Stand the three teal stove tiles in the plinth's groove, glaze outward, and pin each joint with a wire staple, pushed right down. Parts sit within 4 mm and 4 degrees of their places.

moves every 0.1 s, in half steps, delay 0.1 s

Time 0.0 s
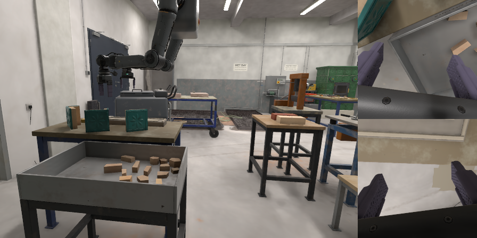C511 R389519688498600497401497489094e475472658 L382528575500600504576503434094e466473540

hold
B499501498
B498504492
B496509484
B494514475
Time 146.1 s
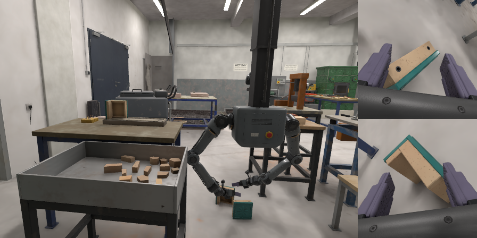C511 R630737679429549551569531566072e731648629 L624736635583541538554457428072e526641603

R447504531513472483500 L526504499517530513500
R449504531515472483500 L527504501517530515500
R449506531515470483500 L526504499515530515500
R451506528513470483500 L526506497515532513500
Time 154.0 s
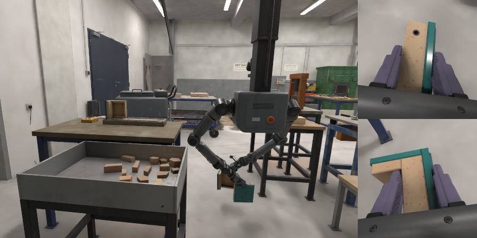C511 R607711693426560530538500593044e710615653 L641710633580560499499500400044e532613634

R500454502e504458501 L498456502e498458500
R500456502e504460501 L498458502e498458500
R500456502e504460499 L500458502e498460500
R500458502e502460500 L498458502e500460498
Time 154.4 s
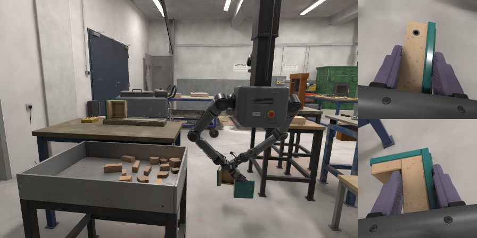C511 R607700693426560530538500593044e710606653 L641700633580560499499500400044e531604634

R500454502e504458501 L498454502e498458498
R500454500e504458501 L498456502e498458500
R500456502e502458502 L500458502e500458500
R500456502e502458502 L500456502e498458500
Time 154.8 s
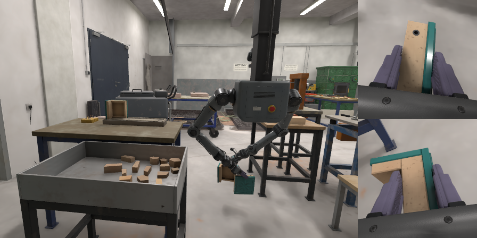C511 R607691693426560530538500593044e710597653 L641691633580560499499500400044e531595634

R500454502e504458501 L498456500e498458500
R500456502e502460500 L498458500e498458500
R500456502e502460500 L498458502e498458500
R500454500e504458501 L500454502e498458500
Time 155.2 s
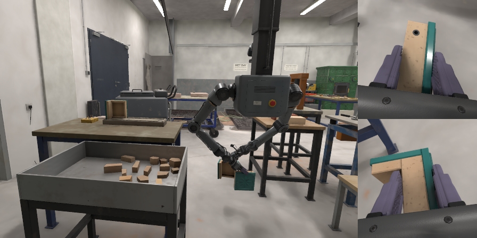C511 R607683693426560530538500593044e710588653 L641682633580560499499500400044e532586634

R500454502e504458501 L498454502e498458500
R500456502e504458501 L498456502e498458500
R500456502e502460500 L498458502e498460500
R500454502e504458501 L498458502e498458500
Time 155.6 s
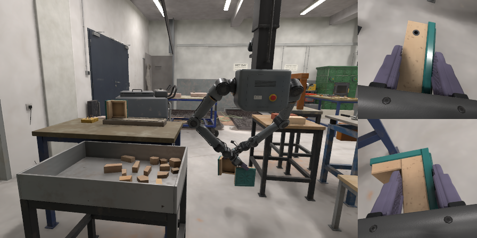C511 R607674693426560530538500593044e710579653 L641673633580560499499500400044e531577634

R500454502e504458501 L498456502e498458500
R500456502e502460500 L500458502e498458500
R500456502e502460500 L500458502e500458500
R500454500e504458501 L498456500e498458500
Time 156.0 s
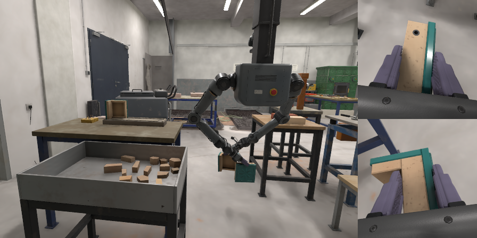C511 R607665693426560530538500593044e710570653 L641664633580560499499500400044e532568634

R500456500e502458502 L498456500e498458500
R500460502e500460498 L498460502e500460500
R500466502e493462495 L498468502e506464499
R500474500e495472497 L498476502e504472499
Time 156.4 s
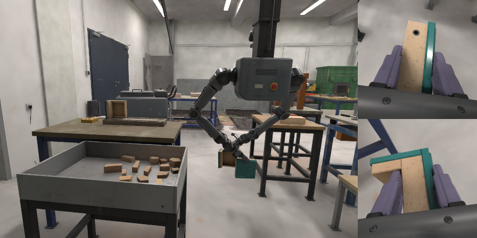C511 R607656693426560530538500593044e710561653 L641656633580560499499500400044e532559634

R500484500e496486499 L498486500e500488500
L498492500
R500492502
hold
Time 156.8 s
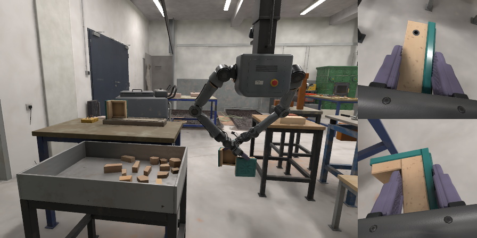C511 R607653693426560530538500593044e708557652 L641653633580560499499500400044e533556634

hold
hold
hold
R500492502 L500492500
R500486502e504490501 L500486502e498490500
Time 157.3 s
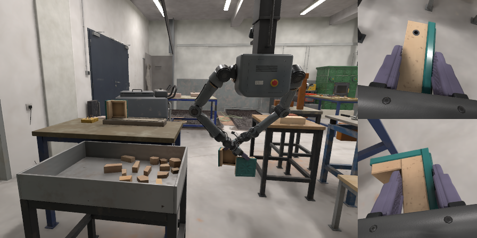C511 R607653693426560530538500593044e708557652 L641653633580560499499500400044e533556634

R500478502e504482501 L498480502e498482500
R500472502e502476502 L498476502e498476500
R500468502e502470502 L498470502e498470500
R500462502e502464500 L498462502e498464500
